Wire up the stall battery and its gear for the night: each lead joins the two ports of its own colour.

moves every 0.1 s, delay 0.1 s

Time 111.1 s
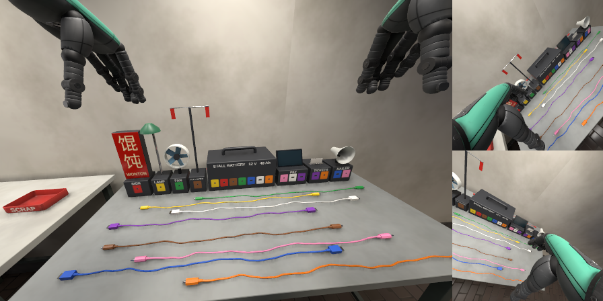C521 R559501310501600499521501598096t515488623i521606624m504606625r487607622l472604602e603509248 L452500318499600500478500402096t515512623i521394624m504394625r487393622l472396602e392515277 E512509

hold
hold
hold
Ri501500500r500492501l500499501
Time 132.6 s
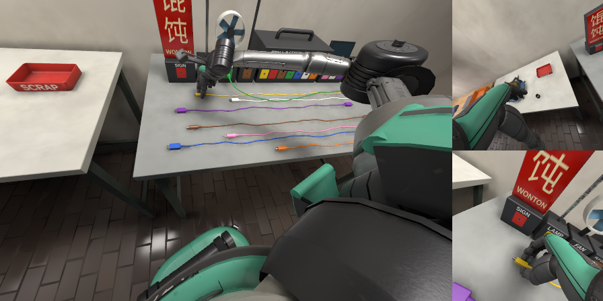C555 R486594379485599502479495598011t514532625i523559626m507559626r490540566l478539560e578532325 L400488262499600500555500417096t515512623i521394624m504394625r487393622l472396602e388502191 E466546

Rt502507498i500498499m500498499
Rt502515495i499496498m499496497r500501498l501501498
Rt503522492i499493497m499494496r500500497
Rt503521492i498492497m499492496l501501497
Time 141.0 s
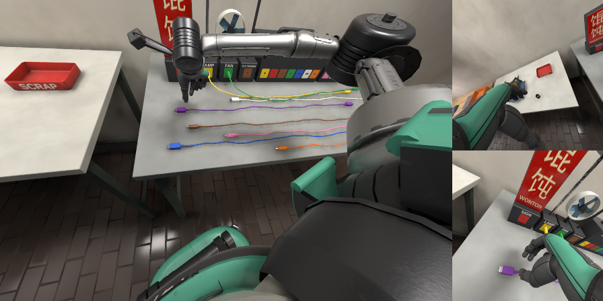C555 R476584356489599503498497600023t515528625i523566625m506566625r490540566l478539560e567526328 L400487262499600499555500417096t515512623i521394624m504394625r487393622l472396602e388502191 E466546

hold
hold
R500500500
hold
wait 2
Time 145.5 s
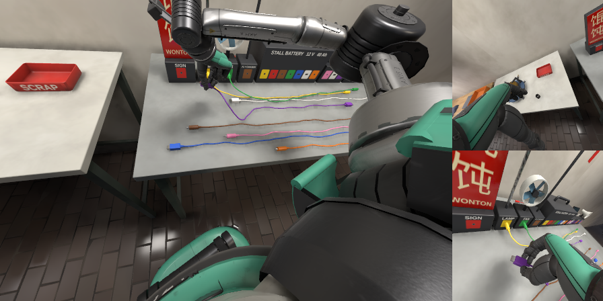C555 R500572363495599511566495575009t514534624i523560625m507556624r490542556l478542551e571524327 L400488262499600499555500417096t515512623i521394624m504394625r487393622l472396602e388502191 E466546

R560498518500531499500e523491490
R558497517501530499500e521493490
R552498515500527499500e517492491
R542498512500522499500e512491493
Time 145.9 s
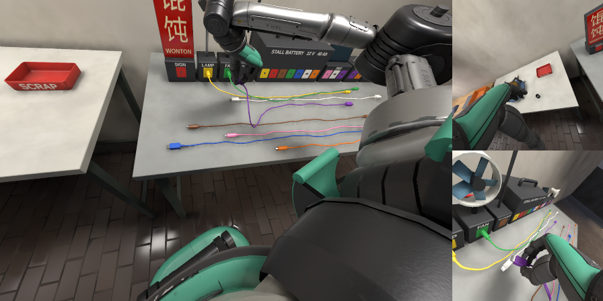C555 R524570370501599513591494540009t514534624i523560625m507556624r490542556l478542551e580520322 L400487262499600499555500417096t515512623i521394624m504394625r487393622l472396602e388502191 E466546

R528498508501515499500e507492496
R513500503
R503500501500502500500
hold
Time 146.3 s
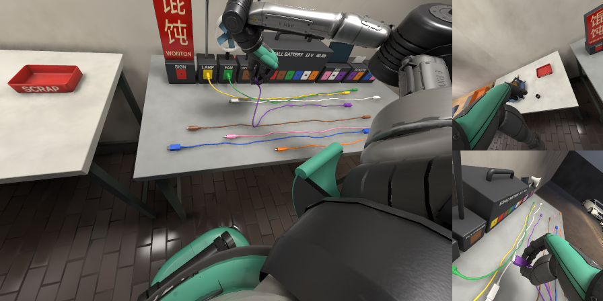C555 R534571373504599513597493524009t514534624i523560625m507556624r490542556l478542551e581520321 L400489262499600500555500417096t515512623i521394624m504394625r487393622l472396602e387503191 E466546

hold
R500499500 B500498500
B499494498
B498487496
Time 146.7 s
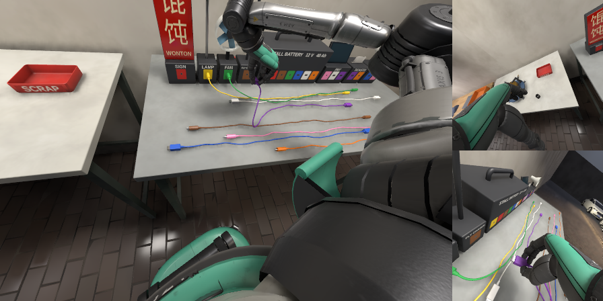C555 R534571373504599512597493523009t514534624i523560625m507556624r490542556l478542551e582519322 L400489262499600500555500417096t515512623i521394624m504394625r487393622l472396602e388503191 E466546

B496479494
B495472493
B494465491
B493460489
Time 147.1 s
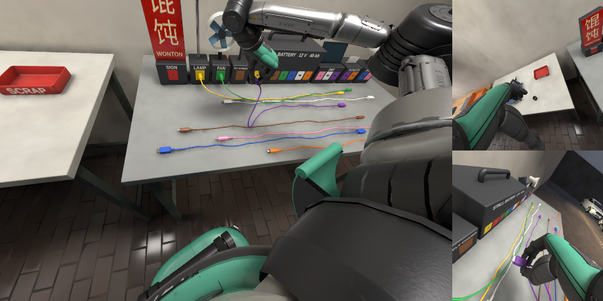C555 R534571373504599512597493523009t514534624i523560625m507556624r490542556l478542551e584519322 L400489262499600500555500417096t515512623i521394624m504394625r487393622l472396602e390503192 E466546

B492455487
B492451486
B491446485
B490443484
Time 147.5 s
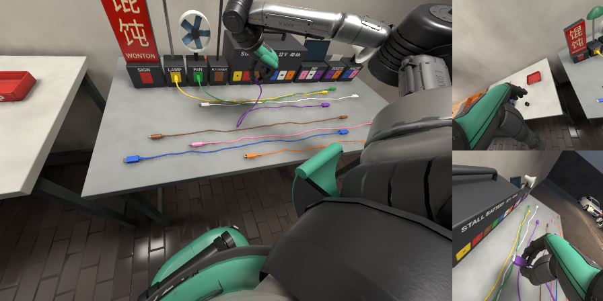C555 R534571373504599512597493523009t514534624i523560625m507556624r490542556l478542551e585519322 L400489262499600500555500417096t515512623i521394624m504394625r487393622l472396602e390503193 E466546

B489441483
B490441483
B490440483
B490441484
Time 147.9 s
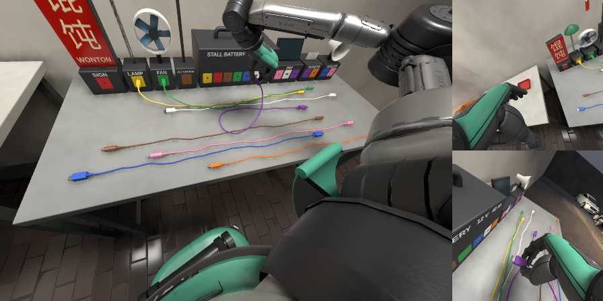C555 R534571373504599512597494523009t514534624i523560625m507556624r490542556l478542551e585519322 L400488262499600499555500417096t515512623i521394624m504394625r487393622l472396602e390503193 E466546

B490442484
B490445485
B491449485
R499499499 B492453487
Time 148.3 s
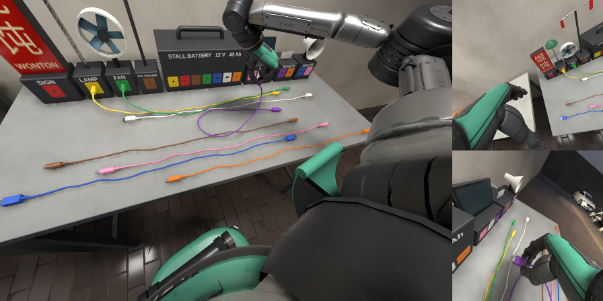C555 R534571373504599512597494523009t514534624i523560625m507556624r490542556l478542551e584519322 L400488262499600499555500417096t515512623i521394624m504394625r487393622l472396602e389503192 E466546

B493458488
B493463490
B495470491
B496476493
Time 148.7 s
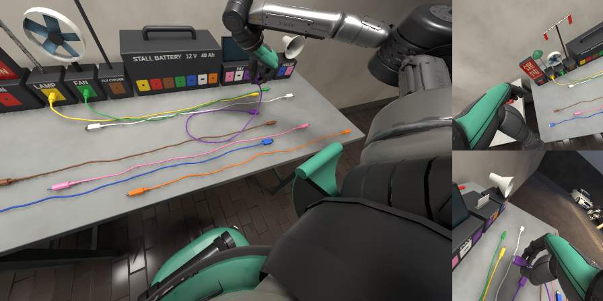C555 R534572373504599512597494523009t514534624i523560625m507556624r490542556l478542551e583519321 L400488262499600499555500417096t515512623i521394624m504394625r487393622l472396602e388502191 E466546

B497483495
B498491498
hold
hold
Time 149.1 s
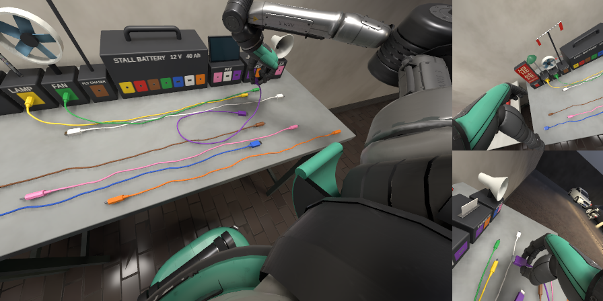C555 R534572373503599512597494523009t514534624i523560625m507556624r490542556l478542551e581519321 L400488262499600499555500417096t515512623i521394624m504394625r487393622l472396602e387503190 E466546

hold
hold
hold
hold
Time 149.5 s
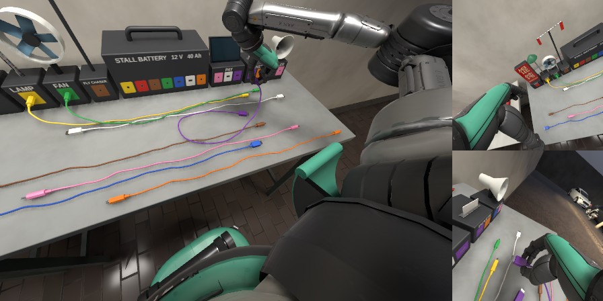C555 R534571373504599512597493523009t514534624i523560625m507556624r490542556l478542551e581519321 L400489262499600499555500417096t515512623i521394624m504394625r487393622l472396602e388503190 E466546

hold
hold
R500507503
R500516508
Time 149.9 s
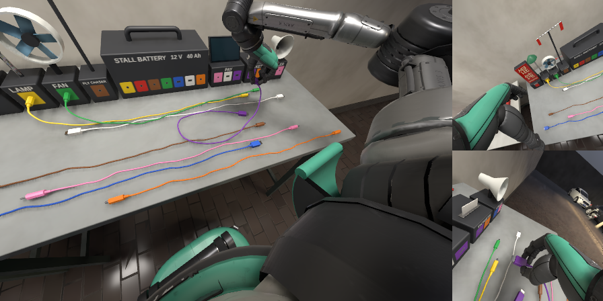C555 R534571373504599512597493523009t514534624i523560625m507556624r490542556l478542551e581520322 L400489262499600499555500417096t515512623i521394624m504394625r487393622l472396602e388503190 E466546

R498525512501499500500
R496528515
R494525515501499500500
R494518514
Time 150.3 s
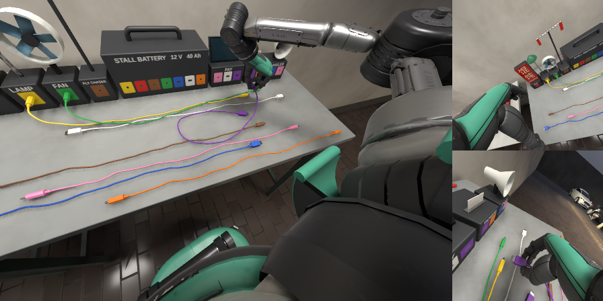C555 R533582379504599513597493524009t514534624i523560625m507556624r490542556l478542551e577522324 L400489262499600499555500417096t515512623i521394624m504394625r487393622l472396602e387503190 E466546

R496509509
hold
hold
hold
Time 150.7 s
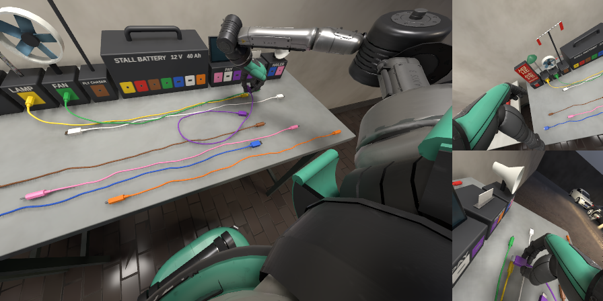C555 R531585382504599513597493525009t514534624i523560625m507556624r490542556l478542551e575523325 L400489262499600499555500417096t515512623i521394624m504394625r487393622l472396602e388503190 E466546

hold
hold
R495500512
R489500524499500500500
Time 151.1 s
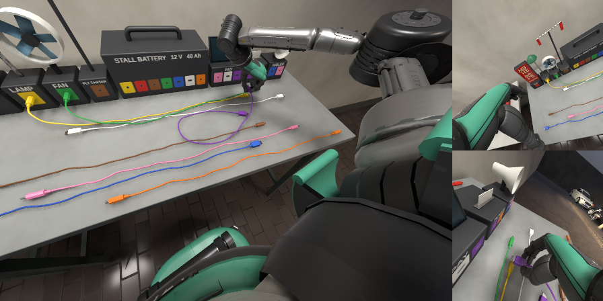C555 R531585383504599513597493525009t514534624i523560625m507556624r490542556l478542551e574523326 L400489262499600499555500417096t515512623i521394624m504394625r487393622l472396602e387503191 E466546

R486501530499501500500
R486501529
R489500523
R492499517
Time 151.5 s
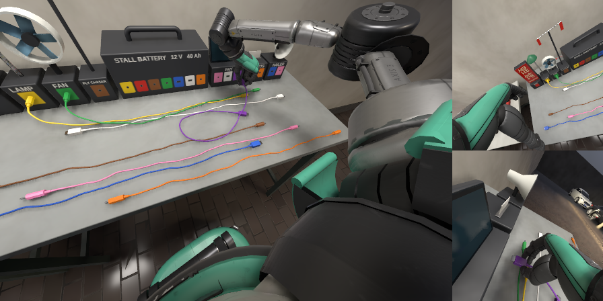C555 R525586395504599512597493524009t514534624i523560625m507556624r490542556l478542551e563523329 L400489262499600499555500417096t515512623i521394624m504394625r487393622l472396602e388503190 E466546

R495499512
R496499508
R498499505
R498498503
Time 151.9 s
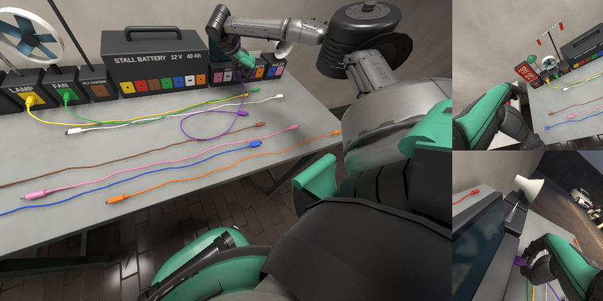C555 R524586399504599512597493524009t514534624i523560625m507556624r490542556l478542551e558523330 L400489262499600499555500417096t515512623i521394624m504394625r487393622l472396602e387503190 E466546

R498498503
R498499504
R498500503
hold
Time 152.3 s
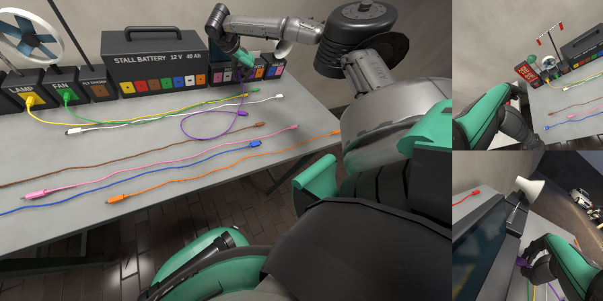C555 R523586399504599512597493524009t513534624i523560625m507556624r490542556l478542551e557523330 L400488262499600500555500417096t515512623i521394624m504394625r487393622l472396602e387503191 E466546

hold
hold
R497499505
R495499507
R493499508
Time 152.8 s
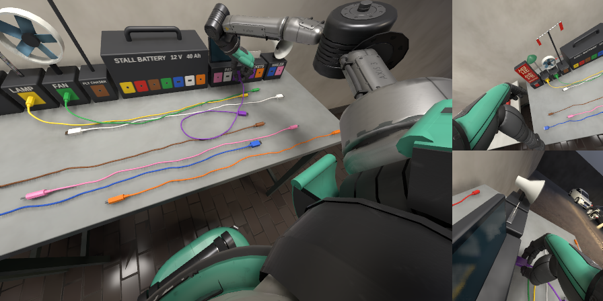C555 R523586400505599512597493523009t513535624i523561625m506557624r490542556l478542551e556524331 L400488262499600500555500417096t515512623i521394624m504394625r487393622l472396602e387503191 E466546

R492500509
R491499511
R490499512
R491500510
